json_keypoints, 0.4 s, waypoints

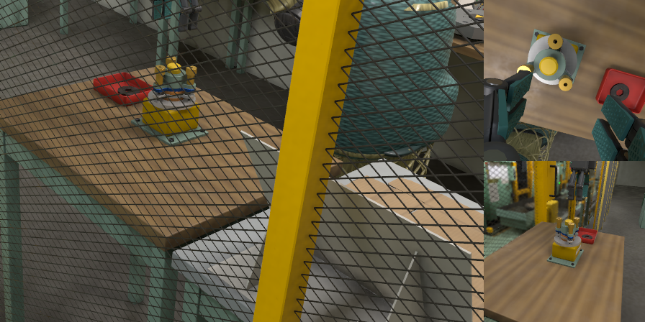R 658 -180 260, 1 0 -100, -8 -100 0, 80. Camera 1785 897 726, -71 -53 -46, -64 76 12
{"arm": {"points": [656.6, -179.7, 379.8, 661.9, -130.2, 259.8, 653.5, -229.9, 259.9]}}

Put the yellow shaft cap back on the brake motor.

{"done": true}
